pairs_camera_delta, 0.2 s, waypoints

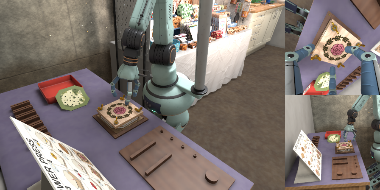R -78 7 823, -18 90 40, -69 17 -70, 84, tips 0 -60 147, 39 23 147, -39 23 147. Base. Camera 560, 1 -84 -54

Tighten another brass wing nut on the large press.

position x=-9 y=-12 z=+15 rotation rx=+4.1 ry=-9.2 rz=-9.6 grip=-14 thumb thumb_x=+0 thumb_y=+0 thumb_z=+1 index index_x=-11 index_y=-6 index_z=+0 middle middle_x=+10 middle_y=-6 middle_z=+0 | base forward=+0 left=+0 turn_left=+0.0
